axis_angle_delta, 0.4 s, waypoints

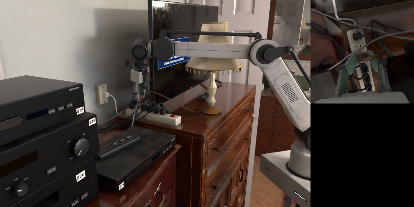R 759 -325 1344, 0 -30 -95, -73 -65 20, 25. Base. Camera 955 873 1693, -21 -93 -30, -97 23 -2

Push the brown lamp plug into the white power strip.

position: -0.1 -0.2 -0.4; rotation: 0.80 0.54 0.26 0.3; gripper: 1.6
base: 0.0 0.0 0.0
